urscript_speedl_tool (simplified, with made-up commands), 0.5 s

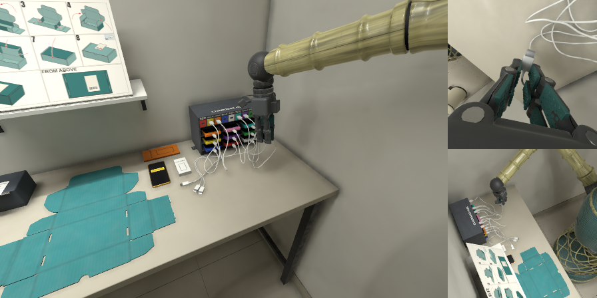R 146 355 602, 14 99 -10, 54 1 84, 15. Base. Camera 532, 0 56 83, 100 0 0

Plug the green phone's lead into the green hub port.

speedl(in_tool([0.080, 0.207, -0.037, 0.17, 0.00, 1.04]), a=5)
rq_move(255)
set_base([0.000, 0.000, 0.000])
